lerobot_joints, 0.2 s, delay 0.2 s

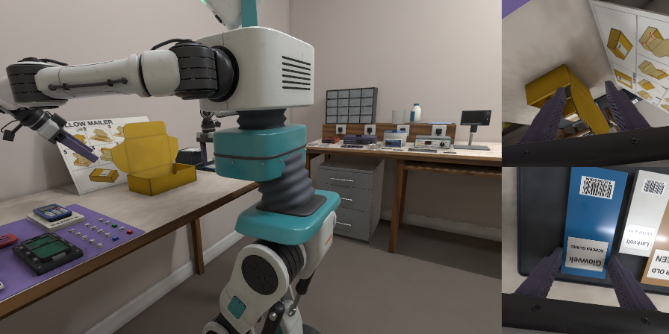R joints 76 47 -85 85 -99 83 -52, 515 -286 17, 0 0 -100, -100 0 0, 72. L joints 87 37 -90 44 -45 83 -107, 610 208 156, 0 -71 -71, 94 -24 24, 64. Torso joints 343. Base. Camera -343 623 300, 55 -80 -23, -83 -56 -4
{"right_j1.pos": 75.7, "right_j2.pos": 47.2, "right_j3.pos": -85.3, "right_j4.pos": 85.4, "right_j5.pos": -99.4, "right_j6.pos": 83.5, "right_j7.pos": -51.7, "right_grip.pos": 56, "left_j1.pos": 87.2, "left_j2.pos": 36.6, "left_j3.pos": -90.1, "left_j4.pos": 44.0, "left_j5.pos": -45.4, "left_j6.pos": 82.7, "left_j7.pos": -106.9, "left_grip.pos": 50, "t1.pos": 342.9, "forward.pos": 0.0, "left.pos": 0.0, "turn_left.pos": 0.0}

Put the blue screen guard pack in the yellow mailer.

{"right_j1.pos": 81.6, "right_j2.pos": 48.3, "right_j3.pos": -82.4, "right_j4.pos": 89.7, "right_j5.pos": -95.8, "right_j6.pos": 91.3, "right_j7.pos": -49.0, "right_grip.pos": 51, "left_j1.pos": 87.2, "left_j2.pos": 36.6, "left_j3.pos": -90.1, "left_j4.pos": 44.1, "left_j5.pos": -45.4, "left_j6.pos": 82.7, "left_j7.pos": -106.9, "left_grip.pos": 50, "t1.pos": 342.9, "forward.pos": 0.0, "left.pos": 0.0, "turn_left.pos": 0.0}
